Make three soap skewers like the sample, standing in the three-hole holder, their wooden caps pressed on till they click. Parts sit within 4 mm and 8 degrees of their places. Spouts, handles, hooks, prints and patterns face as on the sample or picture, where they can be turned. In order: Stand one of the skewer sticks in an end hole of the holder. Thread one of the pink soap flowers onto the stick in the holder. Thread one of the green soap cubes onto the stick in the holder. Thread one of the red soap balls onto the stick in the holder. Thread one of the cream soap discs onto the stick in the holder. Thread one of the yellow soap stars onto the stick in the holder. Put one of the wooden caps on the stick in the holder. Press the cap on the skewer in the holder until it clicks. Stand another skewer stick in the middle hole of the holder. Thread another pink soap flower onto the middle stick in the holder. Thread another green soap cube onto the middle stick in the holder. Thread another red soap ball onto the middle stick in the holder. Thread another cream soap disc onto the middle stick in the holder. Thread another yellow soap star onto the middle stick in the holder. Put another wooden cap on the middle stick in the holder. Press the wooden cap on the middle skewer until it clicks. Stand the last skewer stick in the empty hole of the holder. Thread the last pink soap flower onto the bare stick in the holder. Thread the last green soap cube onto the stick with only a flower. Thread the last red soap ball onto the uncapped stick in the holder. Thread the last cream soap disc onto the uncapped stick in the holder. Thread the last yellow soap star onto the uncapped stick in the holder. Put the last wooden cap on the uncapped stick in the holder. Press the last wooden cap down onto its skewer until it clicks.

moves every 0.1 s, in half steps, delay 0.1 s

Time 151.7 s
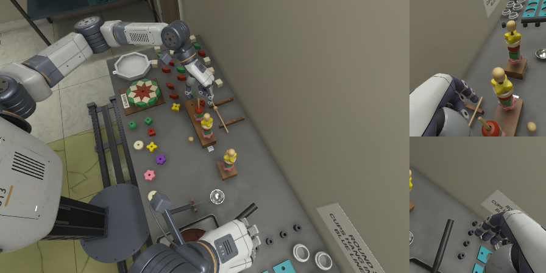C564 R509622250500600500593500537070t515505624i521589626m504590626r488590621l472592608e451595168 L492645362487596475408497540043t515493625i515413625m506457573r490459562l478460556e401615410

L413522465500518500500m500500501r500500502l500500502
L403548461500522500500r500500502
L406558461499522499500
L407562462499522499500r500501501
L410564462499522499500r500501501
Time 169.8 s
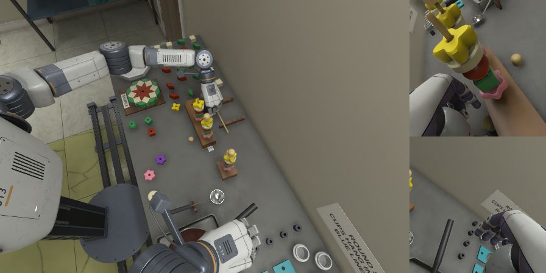C564 R509622250500600500593500537070t515505624i521589626m504590626r488590621l472592608e451595168 L500682372492600496463500593023t515480625i515426626m506457574r490460566l478461559e418629396

L500526500500498500500t500495500i500506500
L500518500t500495500i500506500
L500510500t500495500i500506500
Lt500494500i500506500
Lt500495500i500507500
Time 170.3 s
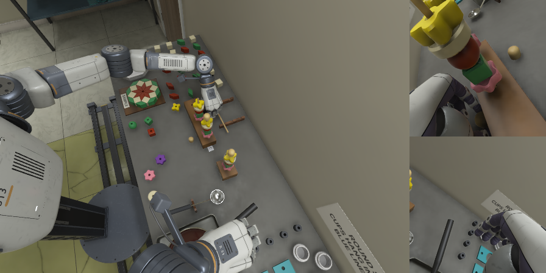C564 R509622251500600500593500537070t515505624i521589626m504590626r488590621l472592608e451595168 L500688372492600496462500592012t515473625i516435626m506457574r490460566l478461559e418632395

Lt500498499i500503499
Lt500497499i500504499m500500499r500500499
L500498500l501499499
L500480500t500497499m500500498r500500498
L500458500l500499499
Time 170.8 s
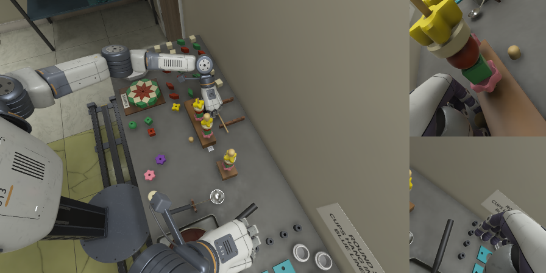C564 R509622251500600500593500537070t515505624i521589626m504590626r488590621l472592608e451595168 L500688372492600496462500592009t515472625i515438626m506456573r490460565l479461559e418632395

L499432504500492500500
L500414508500484500500
L501402511500478500500e479456529
L501396511500476500500
L499396513500474500500
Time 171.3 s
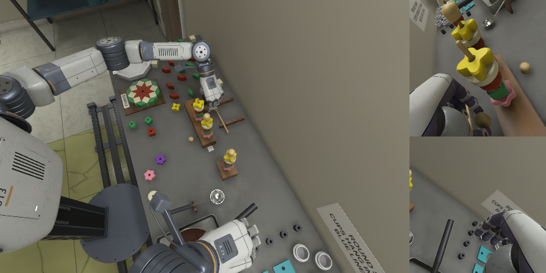C564 R509622251500600500593500537070t515505624i521589626m504590626r488590621l472592608e451595168 L500671373492600496454500589009t515472625i515438626m506456572r490460564l478460558e415625400

L499396510500472500500
L496398507500472500500
L494400497500470500500
L485422478500468500500
L479450457499470501500e473476518
